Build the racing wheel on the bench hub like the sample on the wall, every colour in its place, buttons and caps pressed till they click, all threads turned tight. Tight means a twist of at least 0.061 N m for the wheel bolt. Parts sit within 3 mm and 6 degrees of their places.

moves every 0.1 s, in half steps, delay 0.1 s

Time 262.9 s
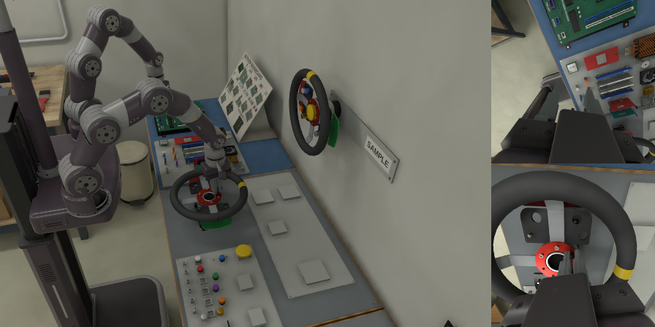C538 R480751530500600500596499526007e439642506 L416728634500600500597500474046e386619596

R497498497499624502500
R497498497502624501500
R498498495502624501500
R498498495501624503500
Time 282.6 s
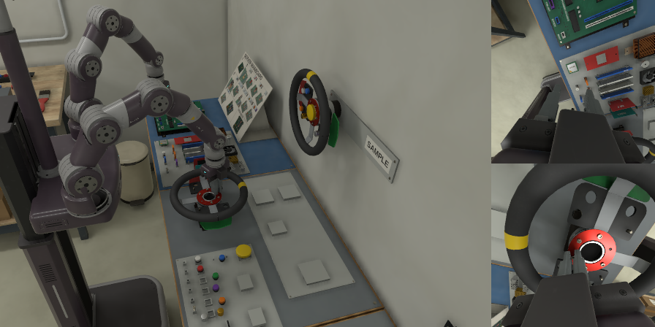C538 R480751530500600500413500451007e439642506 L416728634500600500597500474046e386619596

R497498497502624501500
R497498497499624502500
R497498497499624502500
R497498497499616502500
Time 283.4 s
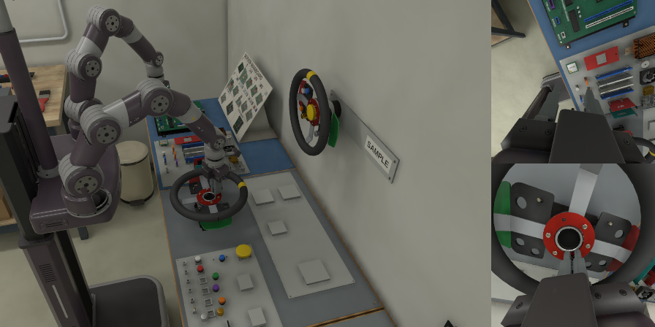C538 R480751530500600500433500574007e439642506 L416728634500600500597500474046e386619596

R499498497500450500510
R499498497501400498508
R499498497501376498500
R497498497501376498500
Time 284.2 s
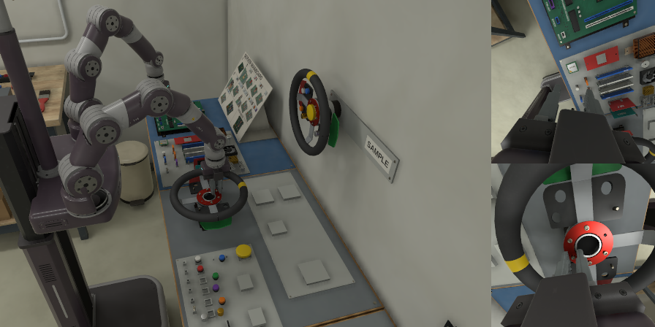C538 R480751529500600500408500460015e439642506 L416728634500600500597500474046e386619596

R499498497499376497500
R498498499499376497500
R498498499500376500500
R499498497500376500500
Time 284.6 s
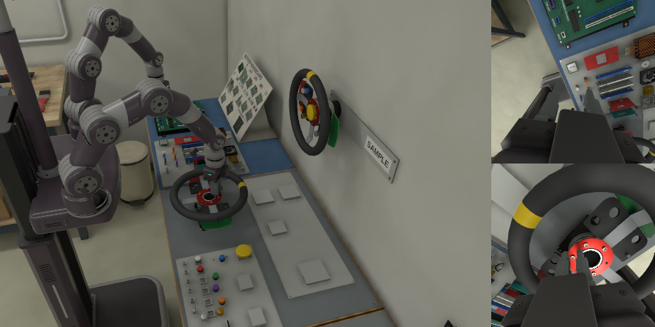C538 R480751529501600500474500404015e439642506 L416728634500600500597500474046e386619596

R499498497500376500500
R499500497499376497500
R499498497499376497500
R497498497501376498500
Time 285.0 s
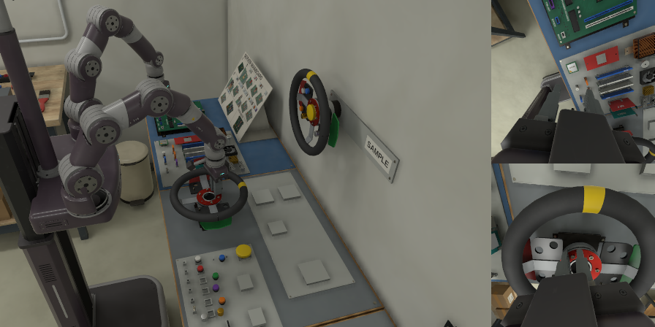C538 R480751529500600500568500427015e439642506 L416728634500600500597500474046e386619596

R498498499500376500500
R499500497498376499500
R499498497499376497500
R499498497501376498500
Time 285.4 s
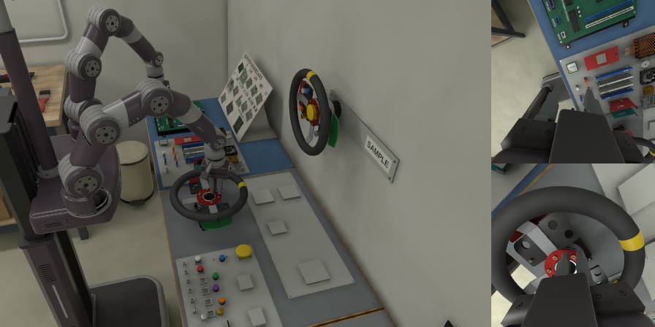C538 R480751529500600500600500507015e439642506 L416728634500600500597500474046e386619596

R498498499501376498500
R498498499501376498500
R499498497501376498500
R499498497498376499500
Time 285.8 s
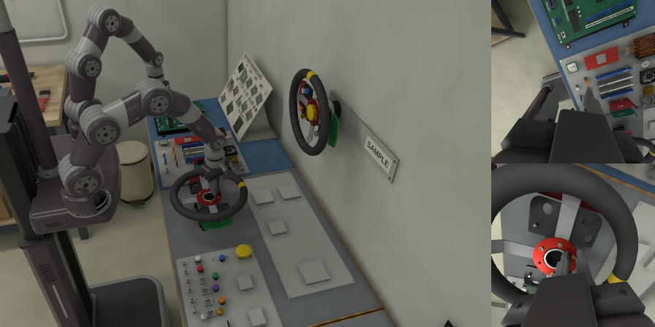C538 R480751530500600500557500582015e439642506 L416728634500600500597500474046e386619596

R499498497499378497500
R499498497501386498500
R499500497500426500500
R499500497500470500500
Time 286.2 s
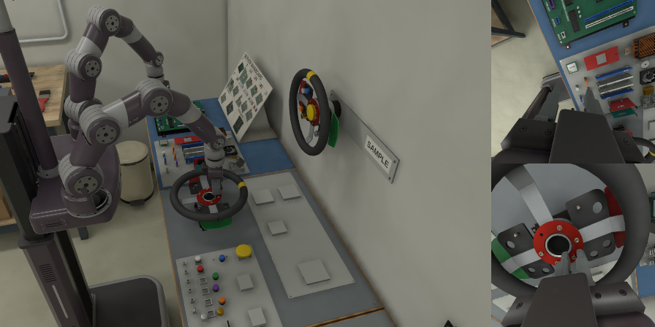C538 R480751529500600500484500599015e439642506 L416728634500600500597500474046e386619596

hold
hold
R498498499500548500485
R498498499500594500500
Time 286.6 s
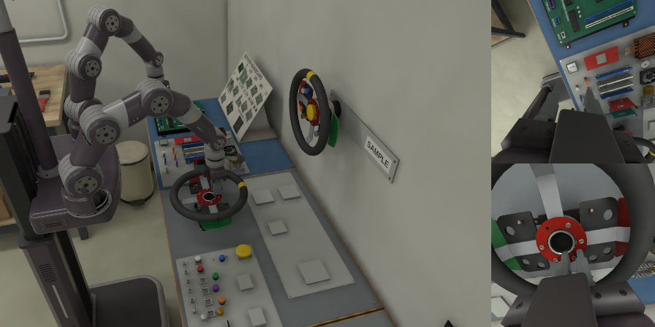C538 R480751529500600500474500597015e439643506 L416728634500600500597500474046e386619596

R499498497500614500500
R498498495502614501500
R498498495502614501500
R498498495499616502500
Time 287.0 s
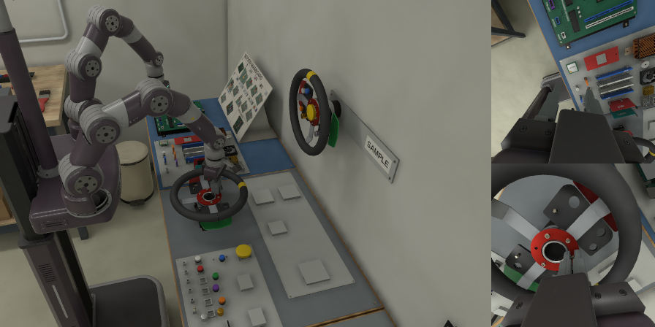C538 R480751530501600501552499585007e439642506 L416728634500600499597500474046e386619596

R498498495499616502500
R498498495499614502500
R498498495501614503500
R498498495501616503500
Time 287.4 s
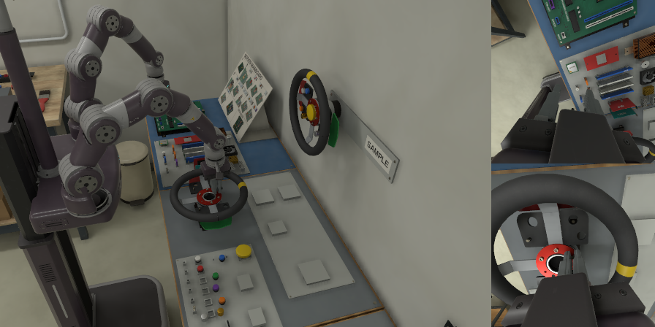C538 R480751530500600500598500519007e439642506 L416728634500600500597500474046e386619596

R498498495499616502500
R498498495499614502500
R498498495499614502500
R498498495499614502500
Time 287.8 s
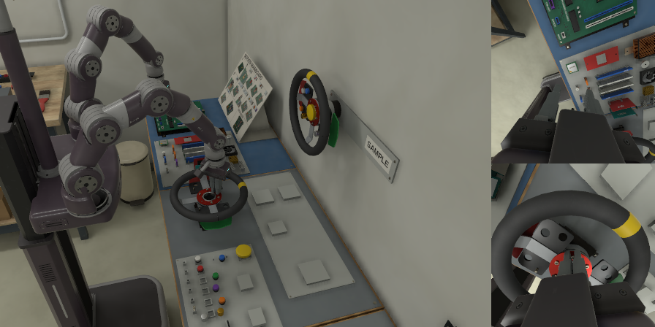C538 R480751530500600500586500448007e439642506 L416728634500600500597500474046e386619596

R498498495499616502500
R497498497500610500500
R499498497500584500500
R500498496500556500500
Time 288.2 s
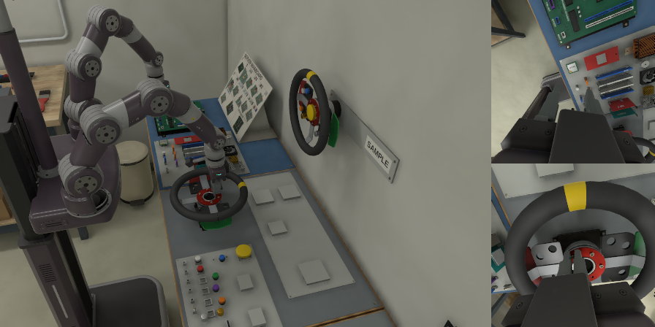C538 R479751530500600500513500401007e439642506 L416728634500600500597500474046e386619596

R500498496502542501500
R500498496500540500500
R500498496500538500500
R498498495500542500500
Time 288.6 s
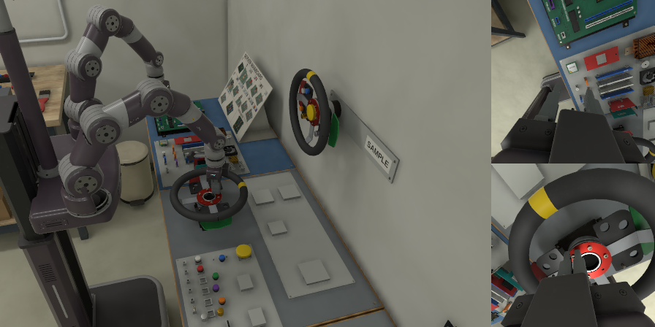C538 R480751530500600500481500402007e439642506 L416728634500600500597500474046e386619596

R498498495500568500500
R498498495499592502500
R498498495499582502500
R499498497501470498500
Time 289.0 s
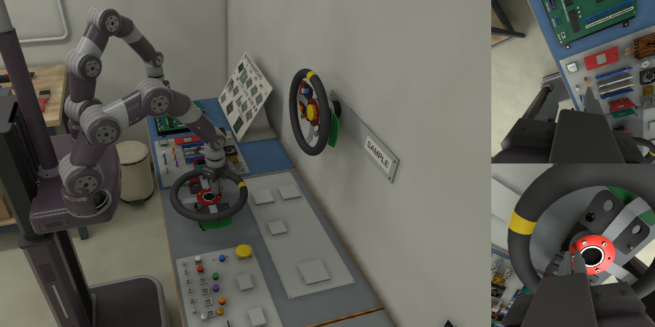C538 R480751530500600500442500419007e439642506 L416728634500600500597500474046e386619596

R497498497501440498500
hold
hold
hold
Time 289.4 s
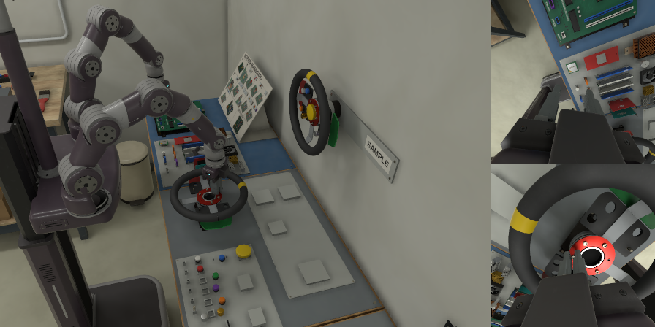C538 R480751530501600501453501412007e439642506 L416728634500600500597500474046e386619596

R497498497500500500513
hold
hold
hold
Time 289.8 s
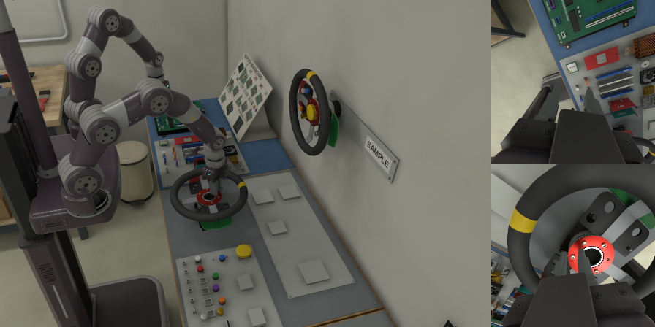C538 R480751529501600501453501412020e439642506 L416728634500600500597500474046e386619596

hold
hold
R498494499
R499484497
R497470490500492500500
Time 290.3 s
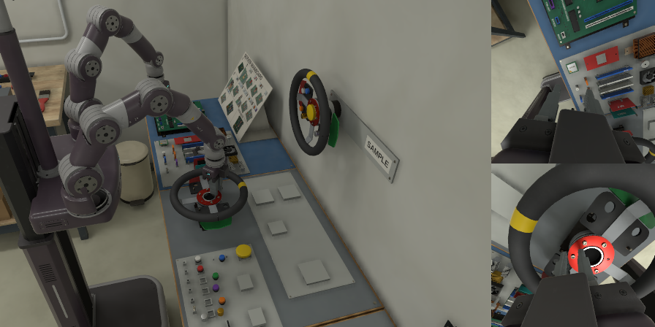C538 R480751530500600501453501412020e439642506 L416728634500600500597500474046e386619596

R495452474500478500500
R494444452500460500500
R491448421500440500500
R488462393498428499500
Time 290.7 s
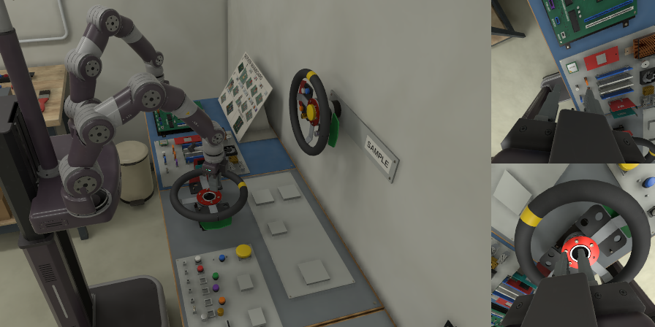C538 R479740520501600501478501402020e434633499 L416728634500600499597500474046e386619596

R486480375497424501500
R486494367497424501500
R485500364497424501500
R485502364498424499500
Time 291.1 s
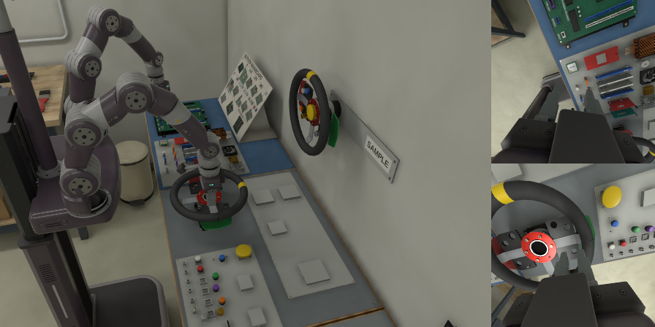C538 R476738498500600501525501403020e432629488 L416728634500600499597500474046e386619596

R485508364498424499500
R482516365496424498500
R483526368496424498500
R485532368496424500500
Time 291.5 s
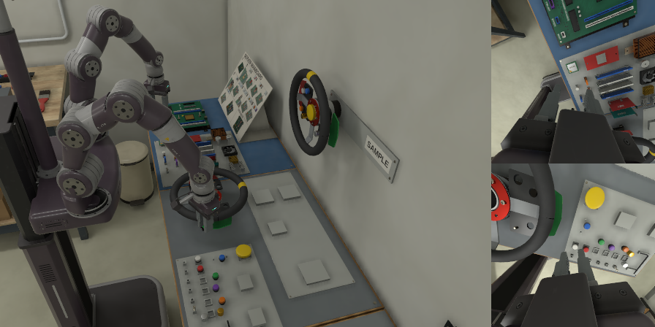C538 R473740471500600501572501431020e431628475 L416728634500600499597500474046e386619596

R485538368496422500500
R482540369496424498500
R484540370496424498500
R484540377496428498500
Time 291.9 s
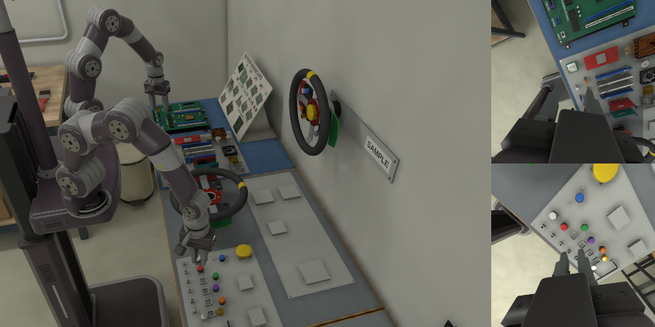C538 R470749441500600501599501485020e434634456 L416728634500600500597500474046e386619597

R484546392498436499500
R487548415498450499500
R490546444496468498500
R495540470496482498500
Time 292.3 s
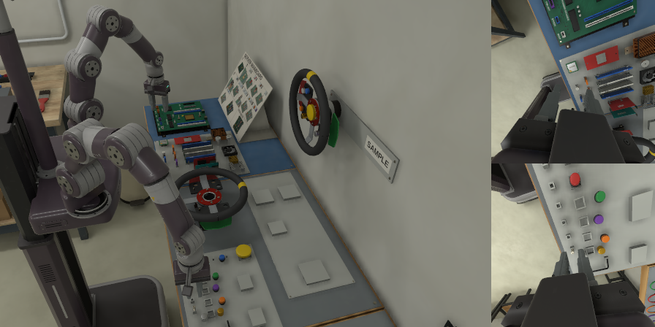C538 R468757424500600501598500520020e436641446 L416728634500600500597500474046e386619597

R496528488
R497514497
hold
hold
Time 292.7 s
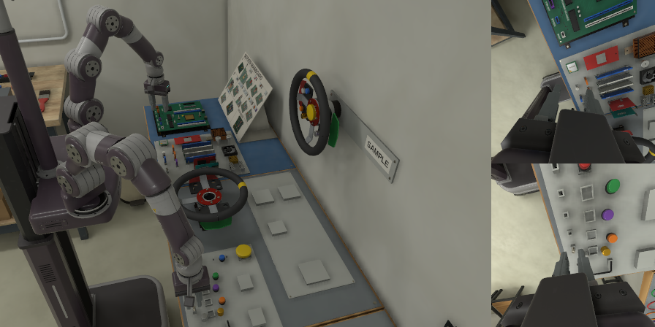C538 R467762422500600500597500525020e437646442 L416728634500600500597500474046e386619596

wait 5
R497498501
hold
R499498502
hold
hold
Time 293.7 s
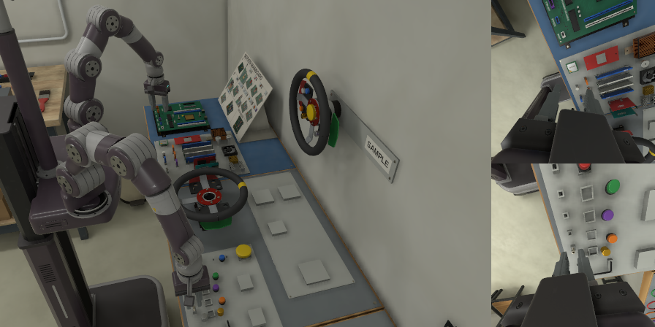C538 R467762422500600500597500525020e437646442 L416728634500600500597500474046e386619596

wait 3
R497502501
R497506501500498500500
R497510501
R497514501
